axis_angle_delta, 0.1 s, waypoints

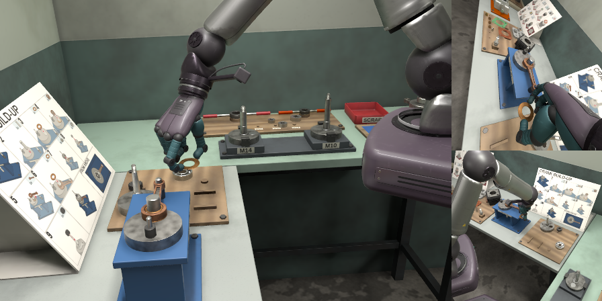R 455 253 140, 0 -9 -100, 5 99 -9, 23, tips 17 21 106, 17 72 108, 6 45 64, -10 42 58, -21 41 52. Base. Camera -17 837 491, 50 -77 -40, -84 -53 -4

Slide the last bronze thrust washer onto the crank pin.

position: -1.0 3.7 1.9; rotation: -0.28 0.06 -0.96 4.6; gripper: 0.7; thumb: 0.0 0.3 -0.1; index: 0.1 -0.5 -0.2; middle: 0.0 0.0 0.0; ring: 0.1 0.0 0.1; little: 0.1 -0.1 0.0
base: 0.0 0.0 0.0
